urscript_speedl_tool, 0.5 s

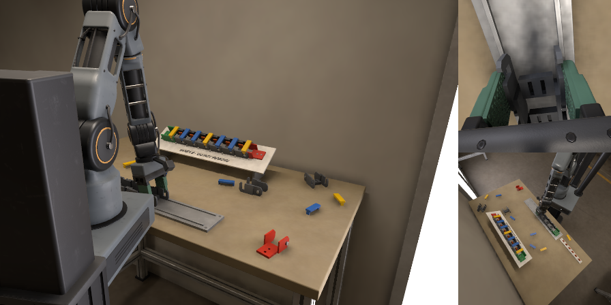R -211 448 909, 18 98 -9, -51 1 -86, 55. Base. Camera 489, 1 33 95, 100 -3 0

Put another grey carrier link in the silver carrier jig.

speedl(in_tool([-0.002, 0.002, 0.007, 0.00, 0.00, 0.00]), a=5)
rq_move(78)
set_base([0.000, 0.000, 0.000])
